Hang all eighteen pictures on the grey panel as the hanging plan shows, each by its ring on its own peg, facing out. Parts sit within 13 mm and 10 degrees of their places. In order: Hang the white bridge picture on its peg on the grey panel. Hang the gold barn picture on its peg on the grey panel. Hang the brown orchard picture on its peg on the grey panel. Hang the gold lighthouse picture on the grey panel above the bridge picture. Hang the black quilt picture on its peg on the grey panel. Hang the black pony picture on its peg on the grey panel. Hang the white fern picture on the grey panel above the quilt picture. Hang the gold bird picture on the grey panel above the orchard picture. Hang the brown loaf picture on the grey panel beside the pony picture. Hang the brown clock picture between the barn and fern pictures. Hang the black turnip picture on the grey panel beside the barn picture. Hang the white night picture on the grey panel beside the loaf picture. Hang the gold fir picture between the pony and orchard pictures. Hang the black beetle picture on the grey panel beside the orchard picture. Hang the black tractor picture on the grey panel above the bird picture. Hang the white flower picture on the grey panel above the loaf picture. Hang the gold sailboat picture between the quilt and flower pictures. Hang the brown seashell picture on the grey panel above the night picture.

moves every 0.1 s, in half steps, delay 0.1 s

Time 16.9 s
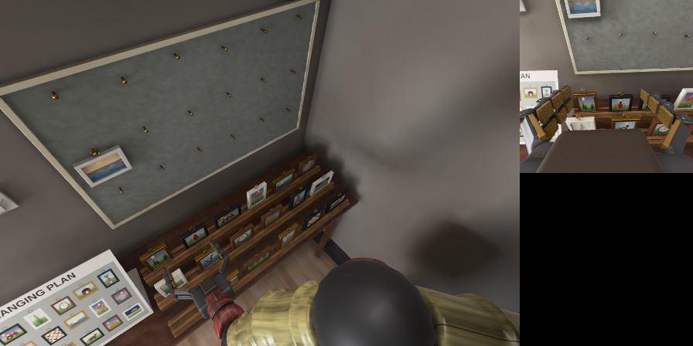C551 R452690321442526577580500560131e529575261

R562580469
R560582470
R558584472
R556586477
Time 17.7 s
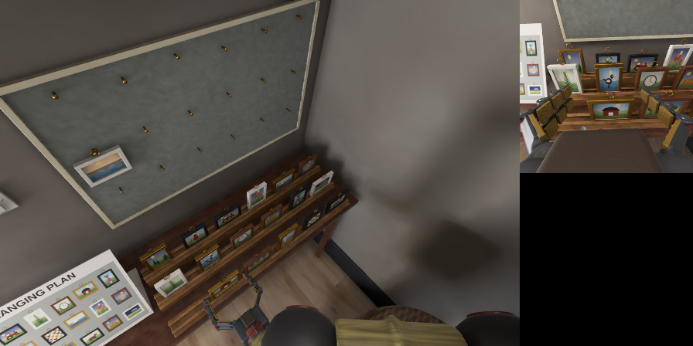C551 R475726310442525578580500560131e516605257

R512524498
R506510500
hold
hold
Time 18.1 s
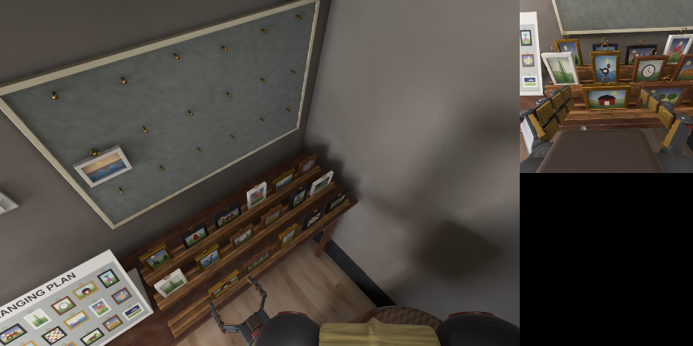C551 R478733310442525577580500560131e514612257

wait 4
R502496499
hold
hold
R496506507
R490518515
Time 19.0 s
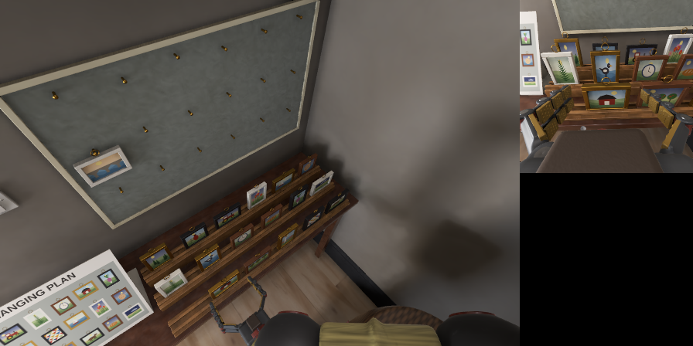C551 R478733310442526577580500560131e514612257

R485530525
R479532529
R481524529
R485512521498500501477
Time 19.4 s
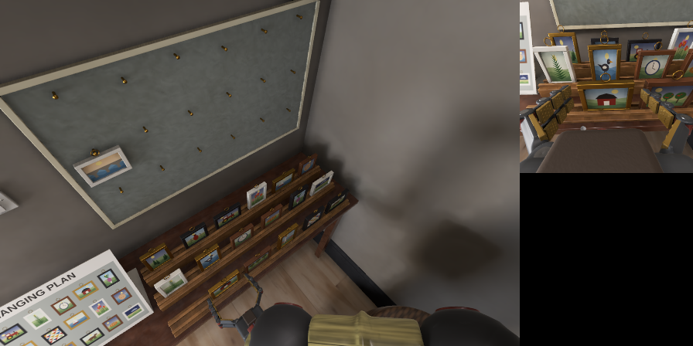C551 R474740315442525578580500560131e512618262

R493502512
R497498505
hold
hold
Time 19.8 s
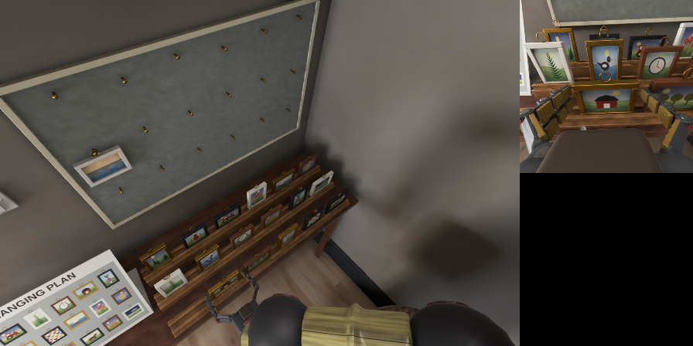C551 R472742318442526577580500560128e512620265

hold
hold
hold
hold
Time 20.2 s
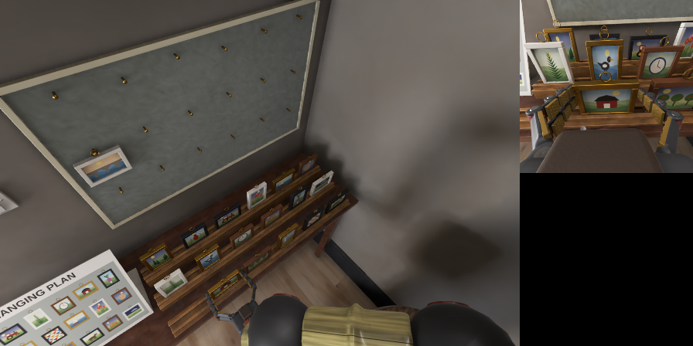C551 R472742318442526577580500560119e512620265

R502486501e516490499
R502470501e524478497
R504442501
R503420503
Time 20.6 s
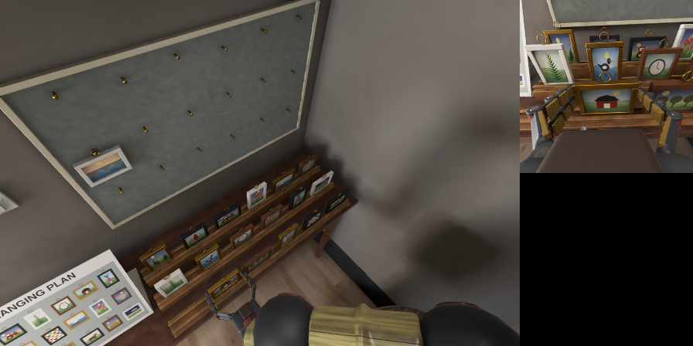C551 R472739318442526577580500560119e515617264

R505406515
R508396527
R513392538
R516396547
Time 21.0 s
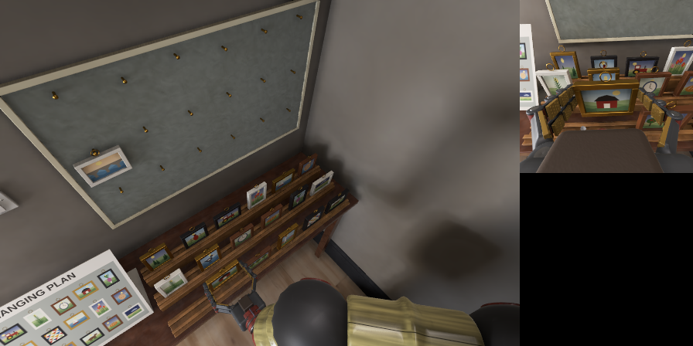C551 R473721321442527577580500560119e522599266

R518402555
R518406559
R519408563
R522412567
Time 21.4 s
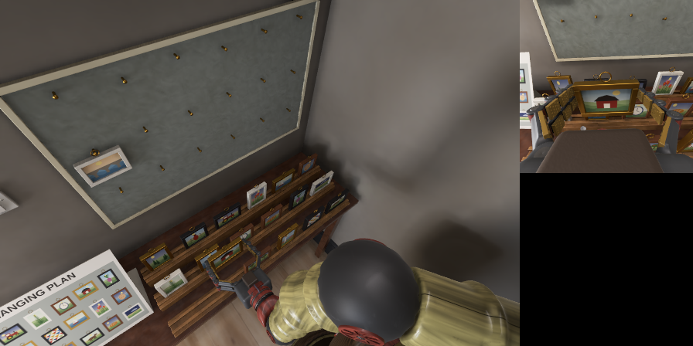C551 R476700332442526577580500560119e535580272

R525414570
R526416572
R524416574
R525418576
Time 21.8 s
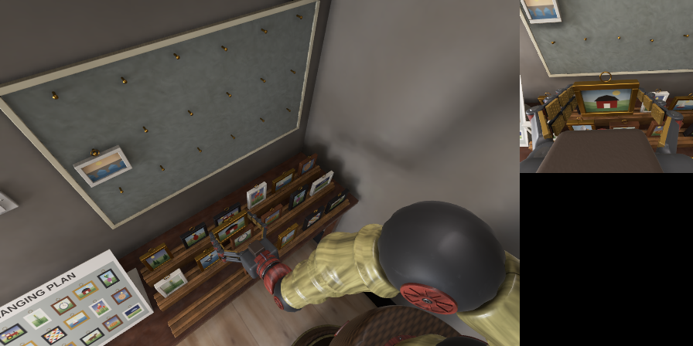C551 R481683347442526577580500560119e550566276

R527422576
R527422577
R526422580
R526424580
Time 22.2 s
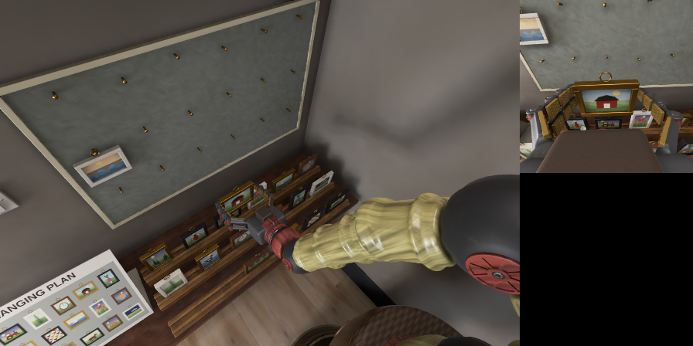C551 R486666364442526577580500560119e563557277

R528426579
R528428581
R528428581
R529428583
